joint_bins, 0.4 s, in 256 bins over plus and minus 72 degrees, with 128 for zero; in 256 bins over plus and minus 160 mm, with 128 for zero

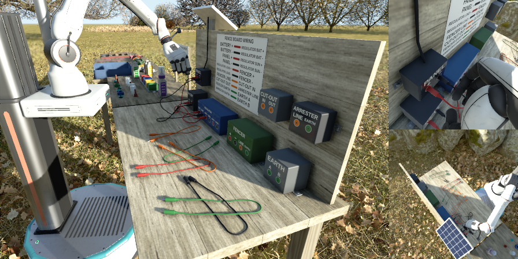R joints -41 22 105 154 -61 -29, 590 301 221, 20 26 -95, 50 -86 -13, 8, tips 24 45 154, 25 89 157, 9 61 105, -14 57 94, -30 56 84. Torso joints 591. Base. Camera 548 -1085 495, 7 91 -42, 100 -7 0

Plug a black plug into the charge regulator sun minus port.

111 124 151 94 143 154 15 128 128 128 128 128 128 128 128 128 128 128 128 128 128 128 128 128 128 128
